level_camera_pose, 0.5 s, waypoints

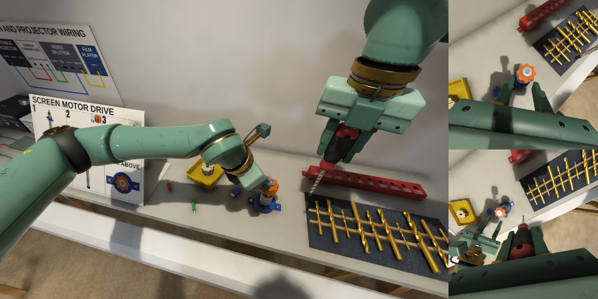R 203 224 230, 0 100 -2, 87 -1 -48, 32. L 97 382 282, 51 83 21, 39 -1 -92, 38. Base. Camera 525, 0 69 72, 100 0 0
R551556308500600498587499452032 L524595320551583521539499408038 B500500500

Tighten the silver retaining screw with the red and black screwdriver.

R534559322500600499599500485000 L517600319567570526536500407038
